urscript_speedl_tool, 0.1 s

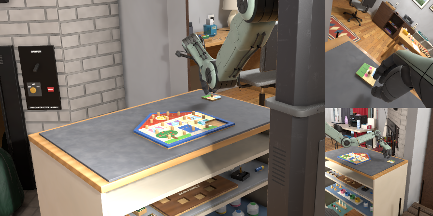R 188 547 1911, 0 100 -1, 75 1 67, 19, tips 19 37 149, 31 75 151, 9 75 150, -13 48 80. Base. Camera 615, -1 31 95, 100 5 0

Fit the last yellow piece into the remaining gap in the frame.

speedl(in_tool([0.061, 0.084, 0.014, -0.01, 0.00, 0.29]), a=5)
rq_move(212)
set_thumb([0.000, 0.000, 0.000])
set_index([0.000, 0.000, 0.000])
set_middle([0.000, 0.000, 0.000])
set_ring([0.000, 0.000, 0.000])
set_base([0.000, 0.000, 0.00])
